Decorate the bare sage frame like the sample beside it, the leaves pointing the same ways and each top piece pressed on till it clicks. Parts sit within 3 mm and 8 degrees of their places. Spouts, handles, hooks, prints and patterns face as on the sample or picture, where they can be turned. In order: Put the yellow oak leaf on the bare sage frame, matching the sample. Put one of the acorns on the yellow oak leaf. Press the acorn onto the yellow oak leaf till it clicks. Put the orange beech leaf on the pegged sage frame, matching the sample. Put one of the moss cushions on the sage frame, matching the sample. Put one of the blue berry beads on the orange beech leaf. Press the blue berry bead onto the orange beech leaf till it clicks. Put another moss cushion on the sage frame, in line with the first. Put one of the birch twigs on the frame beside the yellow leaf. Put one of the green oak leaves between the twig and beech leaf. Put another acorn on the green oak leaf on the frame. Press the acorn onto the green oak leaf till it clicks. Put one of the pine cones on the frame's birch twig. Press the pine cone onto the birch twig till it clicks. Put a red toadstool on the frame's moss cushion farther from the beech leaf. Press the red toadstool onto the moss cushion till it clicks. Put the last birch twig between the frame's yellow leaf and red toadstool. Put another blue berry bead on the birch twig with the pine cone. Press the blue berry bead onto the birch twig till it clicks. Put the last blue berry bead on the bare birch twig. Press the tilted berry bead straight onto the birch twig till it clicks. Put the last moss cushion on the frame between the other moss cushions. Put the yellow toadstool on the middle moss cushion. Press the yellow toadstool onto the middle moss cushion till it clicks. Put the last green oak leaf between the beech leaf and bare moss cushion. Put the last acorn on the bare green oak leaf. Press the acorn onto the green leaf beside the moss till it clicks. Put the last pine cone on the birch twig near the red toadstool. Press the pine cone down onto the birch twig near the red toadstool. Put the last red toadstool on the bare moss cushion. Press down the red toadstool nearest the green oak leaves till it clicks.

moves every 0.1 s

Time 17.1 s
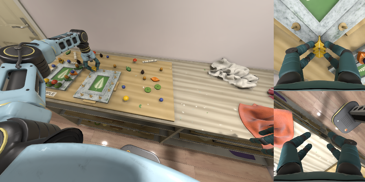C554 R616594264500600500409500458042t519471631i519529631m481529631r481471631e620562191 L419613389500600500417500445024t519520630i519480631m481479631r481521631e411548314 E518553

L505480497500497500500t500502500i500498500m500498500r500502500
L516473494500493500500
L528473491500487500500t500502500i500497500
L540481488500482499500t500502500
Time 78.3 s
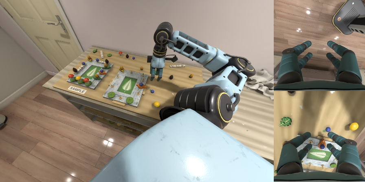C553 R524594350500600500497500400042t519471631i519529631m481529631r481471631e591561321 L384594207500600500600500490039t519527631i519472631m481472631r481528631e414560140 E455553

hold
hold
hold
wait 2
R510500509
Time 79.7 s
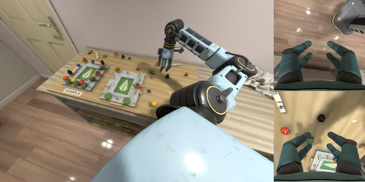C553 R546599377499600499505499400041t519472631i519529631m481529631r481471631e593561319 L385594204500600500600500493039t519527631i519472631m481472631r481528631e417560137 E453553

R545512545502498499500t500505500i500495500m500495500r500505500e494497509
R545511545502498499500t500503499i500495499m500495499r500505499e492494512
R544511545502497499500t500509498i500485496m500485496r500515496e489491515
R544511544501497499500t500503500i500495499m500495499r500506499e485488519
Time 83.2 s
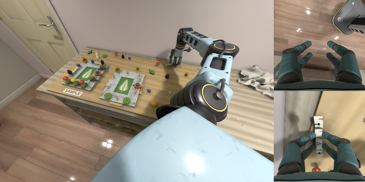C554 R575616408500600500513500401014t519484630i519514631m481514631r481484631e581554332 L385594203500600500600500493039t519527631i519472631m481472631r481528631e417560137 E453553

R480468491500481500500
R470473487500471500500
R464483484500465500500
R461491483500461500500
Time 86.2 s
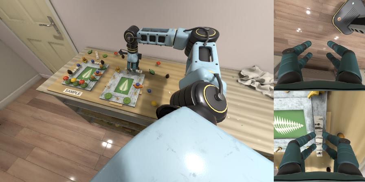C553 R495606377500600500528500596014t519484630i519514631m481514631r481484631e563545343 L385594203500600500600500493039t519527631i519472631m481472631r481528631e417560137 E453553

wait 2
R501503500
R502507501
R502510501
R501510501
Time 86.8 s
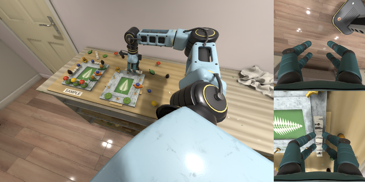C553 R495608377500600500528500596014t519484630i519514631m481514631r481484631e563546343 L385594203500600500600500493039t519527631i519472631m481472631r481528631e417560137 E453553

R501510500
R501511499
R501510499
R501508499
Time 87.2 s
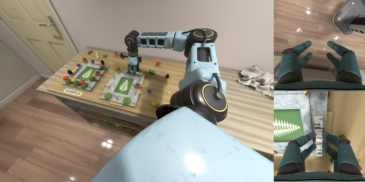C553 R495612377500600500528500596014t519484630i519514631m481514631r481485631e563546343 L385594203500600500600500493039t519527631i519472631m481472631r481528631e417560137 E453553

R501505500
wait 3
Rt500503499i500495498m500494498r500506498
Rt500499500i500499500m500499500r500499500
Rt500498500i500502500m500502500r500498500
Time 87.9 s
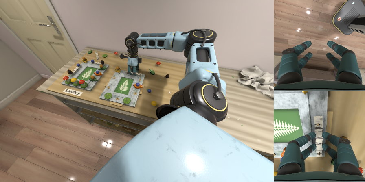C553 R495613377500600500528500596015t519483630i519514631m481515631r481484631e563547343 L385594203500600500600500493039t519527631i519472631m481472631r481528631e417560137 E453553

Rt500497500i500503500m500503500r500497500
hold
hold
R502494500500501500500i500503500m500503500r500498500
R505485500500503500500i500503500m500503500
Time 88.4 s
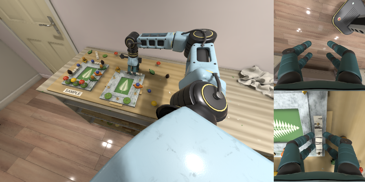C553 R495612377500600500528500596022t519480630i519518631m481518631r481480631e563547343 L385594203500600500600500493039t519527631i519472631m481472631r481528631e417560137 E453553

R515478503500510500500t500494501i500508500m500508500r500493500
R530476507500520500500
R544482511500530500500i500506500
R553491514500536500500m500503500
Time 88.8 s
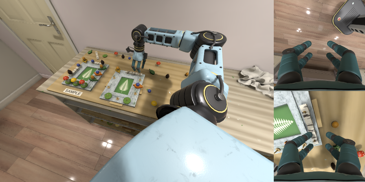C553 R506605380500600500552500585034t519475631i519525631m481525631r481474631e569548340 L385594203500600500600500493039t519527631i519472631m481472631r481528631e417560137 E453553

R556500515499538500500t500499500
R556503515500538499500
R551507513500535499500
R541510510500528499500
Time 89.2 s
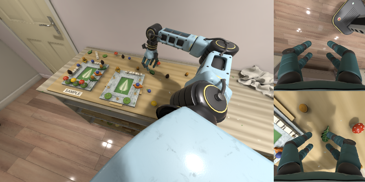C553 R525607386500600500584500554036t519474631i519526631m481526631r481474631e579552333 L385594203500600500600500493039t519527631i519472631m481472631r481528631e417560137 E453553

R527510506500519500500
R514506503
hold
hold
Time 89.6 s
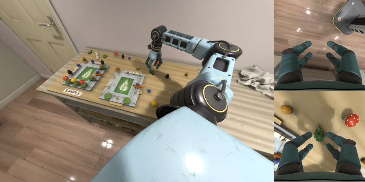C553 R530609387500600500590501543036t519474631i519526631m481526631r481474631e582554331 L385594204500600500600500493039t519527631i519472631m481472631r481528631e417560137 E453553

hold
hold
R500513499500499500500
R499526499500498500500
R499529499
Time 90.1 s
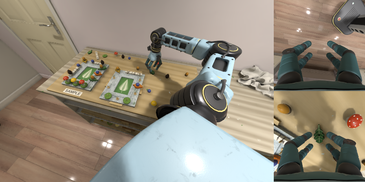C553 R530613387500600500590500544036t519474631i519526631m481526631r481474631e582554332 L385594204500600500600500493039t519527631i519472631m481472631r481528631e417560137 E453553

R500521500t500505500i500495500m500495500r500505500
R501511499
R501504499t500505500m500495500
Rt500505500i500496500m500495500r500505500
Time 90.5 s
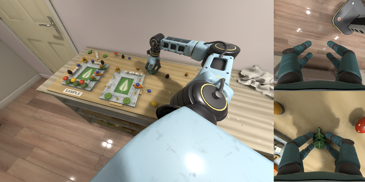C553 R530619387500600500589500545027t519479631i519522631m481522631r481478631e582554332 L385594203500600500600500493039t519527631i519472631m481472631r481528631e417560137 E453553

Rt500505500i500496500m500495500r500505500
Ri500496500m500495500r500505500
Rt500502499i500497499m500496499r500504499
Rt500505498i500492497m500490497r500508497
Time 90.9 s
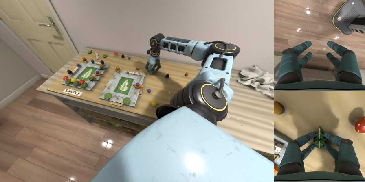C553 R530618387500600500589500545022t519482631i519520631m481521632r481480631e581554332 L385594204500600500600500493039t519527631i519472631m481472631r481528631e417560137 E453553

R500499499500500500500t500507497i500487495m500486495r500512495
R500493499500499500500i500488496
R499485497500497500500
R495476493500490500500
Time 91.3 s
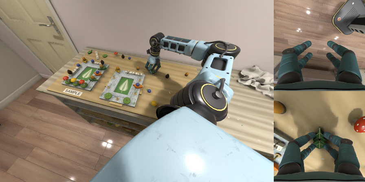C554 R529617387500600500589500546019t519483630i519518630m481520631r481481631e582554332 L385594203500600500600500493039t519527631i519472631m481472631r481528631e417560137 E453553

R490470487500482500500
R484474482500474500500
R481481478500469500500
R480488477500466500500
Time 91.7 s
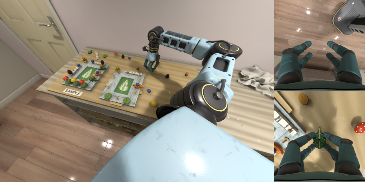C553 R524608382500600500573500569019t519483630i519518630m481519631r481481631e582553331 L385594204500600500600500493039t519527631i519472631m481472631r481528631e417560137 E453553

R480491476500464500500
R480492476499464500500
R480493476499464500500
R479493476499464500500
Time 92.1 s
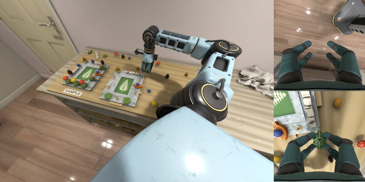C553 R518605374501600500541500591019t519483630i519518630m481519631r481481631e581553332 L385594204500600500600500493039t519527631i519472631m481472631r481528631e417560137 E453553

R479494476500465501500
R480497477500466501500
R482501478500468500500
R485506482499474500500
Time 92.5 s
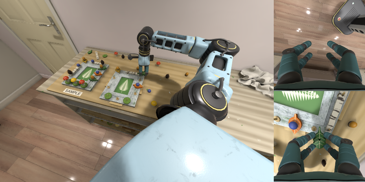C553 R510604365500600501493499600019t519483630i519518630m481519631r481481631e579552334 L385594204500600500600500493039t519527631i519472631m481472631r481528631e417560137 E453553

R489509487499481500500
R494507492499489501500
R499503496500495500500
hold
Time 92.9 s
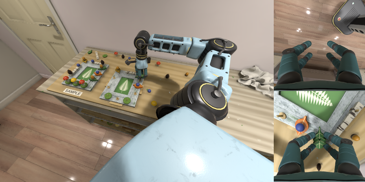C553 R507606362500600500476500597019t519483630i519518630m481519631r481481631e578552335 L385594203500600500600500493039t519527631i519472631m481472631r481528631e417560137 E453553

R501499500500500500500
hold
hold
R501503499500499500500
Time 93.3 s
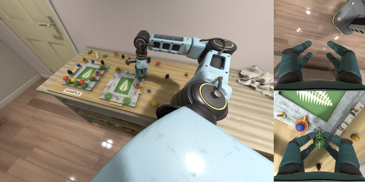C553 R507606362500600500475500597019t519483630i519518630m481519631r481481631e578552335 L385594204500600500600500493039t519527631i519472631m481472631r481528631e417560137 E453553

R502507499
R502510499
R501510499
R501511499
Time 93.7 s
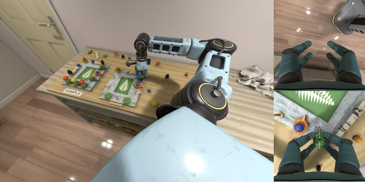C553 R507609362500600500475500597019t519483630i519518630m481519631r481481631e578552335 L385594204500600500600500493039t519527631i519472631m481472631r481528631e417560137 E453553

R501511499
R501510499
R501508500
R500505500
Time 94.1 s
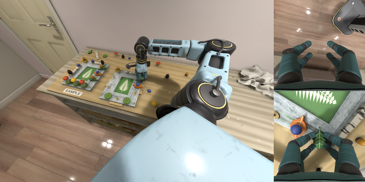C553 R507613362500600500475500597019t519483630i519518630m481519631r481481631e578552335 L385594204500600500600500493039t519527631i519472631m481472631r481528631e417560137 E453553

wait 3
Rt500503499i500495498m500494498r500506498
Rt500501500i500501500m500501500r500500501
Rt500498500i500502500m500502500r500498500
R501500499t500497500i500502500m500503500r500497500
hold
Ri500501500m500501500
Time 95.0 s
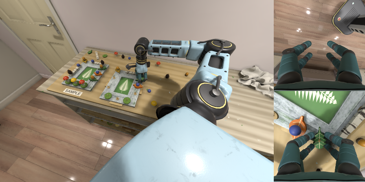C553 R507614362500600500475500597024t519480631i519520630m481522631r481478631e578552335 L385594204500600500600500493039t519527631i519472631m481472631r481528631e417560137 E453553

R502495500t500498500r500500499
R505486500500501501500m500499500r500501500
R515479501500504501500t500497500i500503500m500501500r500499500
R530476503500508500500
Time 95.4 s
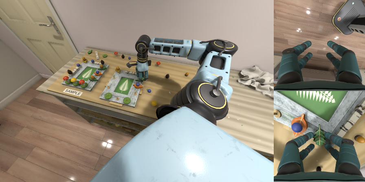C553 R509610362500600500476500597027t519478631i519521630m481522631r481478631e580552333 L385594203500600500600500493039t519527631i519472631m481472631r481528631e417560137 E453553

R544480506500512500500m500502500r500498500
R554488507500515499500
R559495508500517499500
R561499508500518499500e527513465
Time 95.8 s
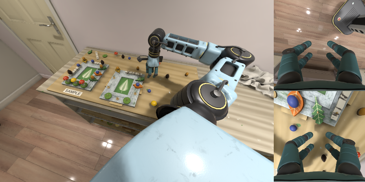C553 R526605365499600500493500600031t519477631i519524630m481524631r481476631e590555323 L385594204500600500600500493039t519527631i519472631m481472631r481528631e417560137 E453553

R562500508500518499500e524512465
R562500508500518499500e520511467
R562499508500518499500e517510468
R562499508500518499500t500499500
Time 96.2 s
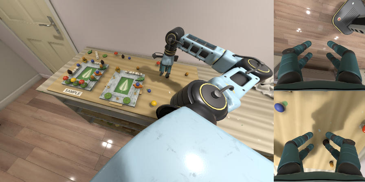C553 R547604368499600500515500599031t519477631i519524630m481524631r481476631e598559311 L385594204500600500600500493039t519527631i519472631m481472631r481528631e417560137 E453553

R562499508500518499500
R562499508500518499500
R562499508500518499500e507503481
R562499508500518499500e505503485
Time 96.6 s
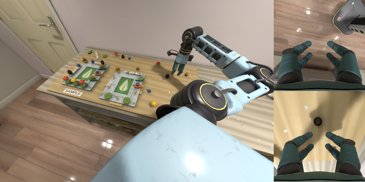C553 R569604371499600500536501593032t519476631i519524630m481524631r481476631e601561303 L385594204500600500600500493039t519527631i519472631m481472631r481528631e417560137 E453553

R561500509500518499500e503503490
R560501509500518499500
R553504507500516499500
R542508505501512499500
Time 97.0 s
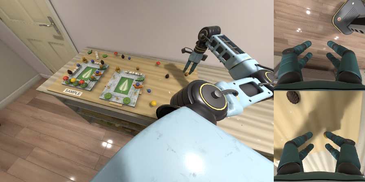C553 R590604374499600499555501583032t519476631i519524630m481524631r481476631e602561300 L385594204500600500600500493039t519527631i519472631m481472631r481528631e417560137 E453553

R528509503501508499500
R514506502
R505502501
hold
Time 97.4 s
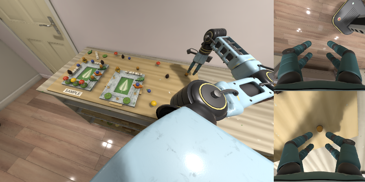C553 R597607375499600500561500579032t519476631i519524630m481524631r481476631e602561299 L385594204500600500600500493039t519527631i519472631m481472631r481528631e417560137 E453553

hold
hold
hold
R500514500
R499527501e499507500
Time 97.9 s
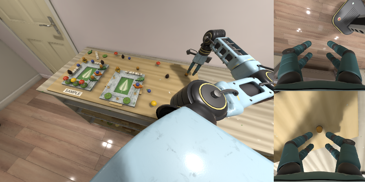C553 R597610375500600500561500579032t519476631i519524630m481524631r481476631e602561300 L385594204500600500600500493039t519527631i519472631m481472631r481528631e417560138 E453553

R499529500e499508500
R499521500
R500511499
hold
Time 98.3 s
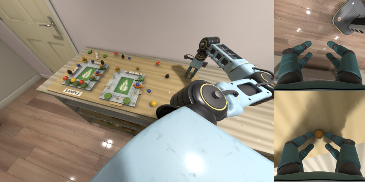C553 R597617375500600500561500579032t519476631i519524630m481524631r481476631e602563299 L385594204500600500600500493039t519527631i519472631m481472631r481528631e417560137 E453553

hold
Rt500505500i500495500m500494500r500505500
Rt500502500i500499500m500498500r500501500
Rt500504499i500494499m500493498r500506499
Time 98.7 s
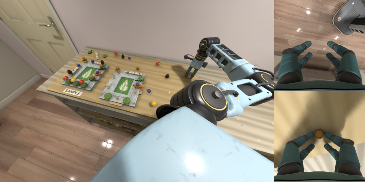C553 R597617375500600500561500579027t519478631i519521630m481521631r481479631e602563299 L385594204500600500600500493039t519527631i519472631m481472631r481528631e417560137 E453553

Rt500504500i500497500m500495500r500504500
Ri500497501
Rt500503501i500497501r500503501
Rt500503501i500497501m500497501r500503501
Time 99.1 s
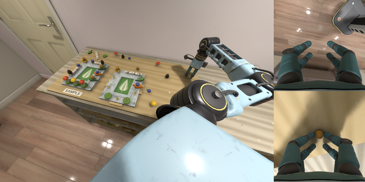C553 R597617375500600500561500579020t519482631i519518631m481517631r481483631e602563299 L385594204500600500600500493039t519527631i519472631m481472631r481528631e417560137 E453553

Rt500502500i500498500m500499500r500501500
Rt500503499i500495498m500495498r500505498
Rt500506497i500490496m500491496r500509496
R500499500t500508497i500487495m500488495r500512495
R498493500r500509497
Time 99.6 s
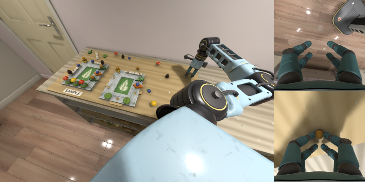C553 R597617376500600500561500579016t519484630i519516630m481509628r481490628e602563299 L385594204500600500600500493039t519527631i519472631m481472631r481528631e417560137 E453553

R495485499i500487495m500494498
R485478497500498500500
R473475494500496500500
R458478492500494500500e499501503
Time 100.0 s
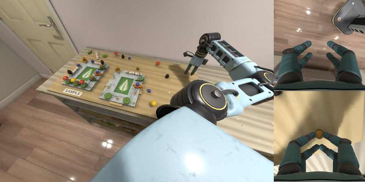C553 R592610375500600500559500581015t519484630i519516630m481506627r481493628e602561299 L385594204500600500600500493039t519527631i519472631m481472631r481528631e417560137 E453553

R447483490500493500500
R441488490500493500500
R439490489499492500500
R439492489499492500500e494498517
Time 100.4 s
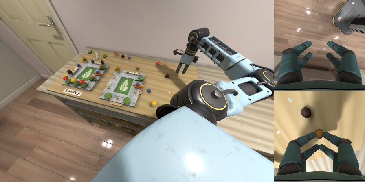C553 R573605371501600501552499585015t519484630i519515630m481506627r481493628e602561301 L385594204500600500600500493039t519527631i519472631m481472631r481528631e417560138 E453553

R439493489499492501500e493499519
R439495489500492501500e491499522
R438496489500492501500
R438496489500492501500
